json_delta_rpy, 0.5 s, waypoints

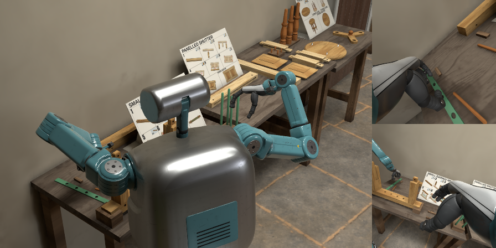R 363 -400 352, -1 47 -88, 93 33 16, 74, tips 15 2 124, 22 91 125, 4 91 126. L 574 208 79, -6 -9 -99, -90 -42 10, 28, tips 16 -17 107, 16 -77 107, 6 -43 74. Base. Camera -1162 591 1387, 77 -37 -52, -44 -90 0

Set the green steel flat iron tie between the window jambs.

{"right": {"position": {"x": 0.2, "y": -0.1, "z": 0.5}, "thumb": {"thumb_x": 0.2, "thumb_y": -0.6, "thumb_z": 0.0}, "index": {"index_x": -0.1, "index_y": 0.1, "index_z": -0.1}}, "left": {"position": {"x": -1.9, "y": 37.5, "z": -31.7}, "rotation": {"roll": 5.2, "pitch": -3.5, "yaw": 7.1}, "thumb": {"thumb_x": -0.4, "thumb_y": -0.4, "thumb_z": -0.6}, "index": {"index_x": -0.2, "index_y": -0.1, "index_z": 0.0}, "middle": {"middle_x": 0.0, "middle_y": 0.0, "middle_z": 0.1}}}
